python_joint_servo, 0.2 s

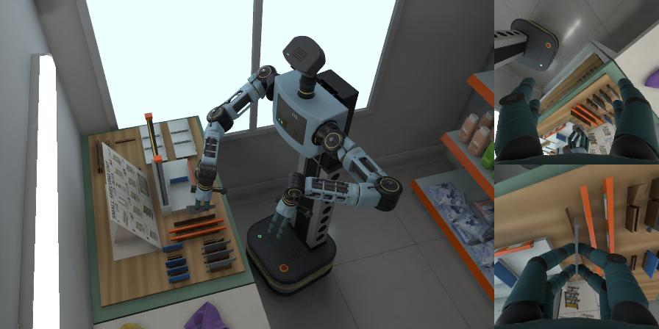R joints 65 1 -71 62 50 -93 -5, 545 9 119, 14 -8 -99, 50 87 0, 0, tips 18 -7 130, 19 6 130, -19 6 131, -19 -7 131. L joints 51 93 -46 132 98 -86 -111, 357 313 248, 7 -12 -99, 87 49 0, 112, tips 19 66 131, 19 -66 131, -19 -66 131, -19 66 131. Torso joints 769. Base. Camera 1015 1076 1611, -37 -57 -73, -85 52 2
right.servo_j([1.141, 0.016, -1.235, 1.091, 0.880, -1.628, -0.079])
right.gripper.move(0.000)
right.move_thumb(0.018, -0.007, 0.130)
right.move_index(0.019, 0.006, 0.130)
right.move_middle(-0.019, 0.006, 0.131)
right.move_ring(-0.019, -0.007, 0.131)
left.servo_j([0.896, 1.616, -0.796, 2.301, 1.704, -1.496, -1.932])
left.gripper.move(0.112)
left.move_thumb(0.019, 0.066, 0.131)
left.move_index(0.019, -0.066, 0.131)
left.move_middle(-0.019, -0.066, 0.131)
left.move_ring(-0.019, 0.066, 0.131)
torso.move(0.769)
base.move(0.000, 0.000, 0.000)

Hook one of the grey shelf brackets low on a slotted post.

right.servo_j([1.132, 0.089, -1.224, 1.189, 0.891, -1.656, -0.083])
right.move_thumb(0.018, 0.011, 0.120)
right.move_index(0.019, -0.020, 0.112)
right.move_middle(-0.019, -0.024, 0.110)
right.move_ring(-0.019, 0.023, 0.110)
left.servo_j([0.897, 1.616, -0.796, 2.303, 1.703, -1.497, -1.929])
left.move_middle(-0.019, -0.066, 0.132)
